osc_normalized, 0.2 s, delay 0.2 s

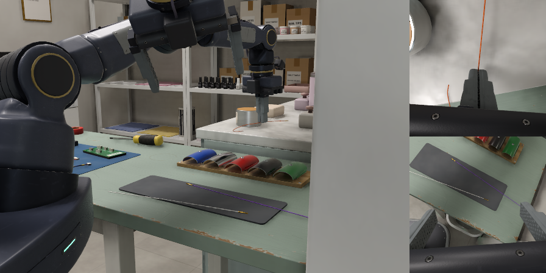R 333 163 249, 8 63 -77, 97 13 20, 110. L 408 751 90, 4 5 -100, 76 -64 0, 0. Base. Camera 443 -389 279, -17 96 -21, 98 17 -1

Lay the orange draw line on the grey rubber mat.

[0.000, 0.000, 0.000, 0.000, 0.000, 0.000, -1.00, -0.061, -0.148, 0.083, 0.020, -0.018, -0.040, 1.00, 0.000, 0.000, 0.000]
